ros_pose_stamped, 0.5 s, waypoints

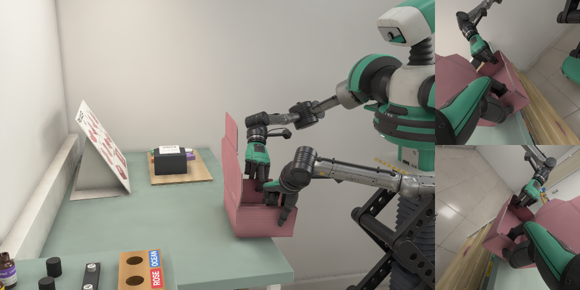R 488 -97 913, 19 7 -98, 13 99 10, 2, tips 15 41 121, 23 59 124, 10 59 123, -10 43 56, -22 41 51. L 505 130 908, 15 -10 -98, 10 99 -8, 3, tips 15 -37 123, 24 -55 124, 5 -55 122, -10 -44 56, -21 -42 51. Base. Camera 897 1092 1377, -22 -94 -25, -97 23 -1
right_pose: {position: {x: 0.4880, y: -0.0967, z: 0.9131}, orientation: {x: 0.068, y: 0.992, z: 0.044, w: 0.093}}
right_gripper: {position: 0.0024}
right_thumb: {thumb_x: 0.0151, thumb_y: 0.0413, thumb_z: 0.1213}
right_index: {index_x: 0.0231, index_y: 0.0585, index_z: 0.1244}
right_middle: {middle_x: 0.0104, middle_y: 0.0589, middle_z: 0.1233}
right_ring: {ring_x: -0.0097, ring_y: 0.0431, ring_z: 0.0563}
right_little: {little_x: -0.0221, little_y: 0.0414, little_z: 0.0511}
left_pose: {position: {x: 0.5054, y: 0.1299, z: 0.9078}, orientation: {x: 0.048, y: 0.995, z: -0.045, w: 0.078}}
left_gripper: {position: 0.0033}
left_thumb: {thumb_x: 0.0149, thumb_y: -0.0367, thumb_z: 0.1234}
left_index: {index_x: 0.0243, index_y: -0.0546, index_z: 0.1238}
left_middle: {middle_x: 0.0050, middle_y: -0.0553, middle_z: 0.1218}
left_ring: {ring_x: -0.0100, ring_y: -0.0443, ring_z: 0.0562}
left_little: {little_x: -0.0215, little_y: -0.0416, little_z: 0.0509}
base: {forward: 0.0000, left: 0.0000, turn_left: 0.000}

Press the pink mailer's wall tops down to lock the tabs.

right_pose: {position: {x: 0.4884, y: -0.0949, z: 0.9123}, orientation: {x: 0.072, y: 0.989, z: 0.084, w: 0.096}}
right_gripper: {position: 0.0000}
right_thumb: {thumb_x: 0.0176, thumb_y: 0.0699, thumb_z: 0.1065}
right_index: {index_x: 0.0206, index_y: 0.0432, index_z: 0.1180}
right_middle: {middle_x: 0.0048, middle_y: 0.0405, middle_z: 0.1107}
right_ring: {ring_x: -0.0098, ring_y: 0.0429, ring_z: 0.0564}
right_little: {little_x: -0.0218, little_y: 0.0414, little_z: 0.0511}
left_pose: {position: {x: 0.5072, y: 0.1286, z: 0.9075}, orientation: {x: 0.044, y: 0.992, z: -0.089, w: 0.073}}
left_gripper: {position: 0.0000}
left_thumb: {thumb_x: 0.0179, thumb_y: -0.0739, thumb_z: 0.1033}
left_index: {index_x: 0.0213, index_y: -0.0436, index_z: 0.1189}
left_middle: {middle_x: 0.0050, middle_y: -0.0442, middle_z: 0.1150}
left_ring: {ring_x: -0.0100, ring_y: -0.0432, ring_z: 0.0563}
left_little: {little_x: -0.0211, little_y: -0.0415, little_z: 0.0510}
base: {forward: -0.0002, left: 0.0000, turn_left: 0.000}
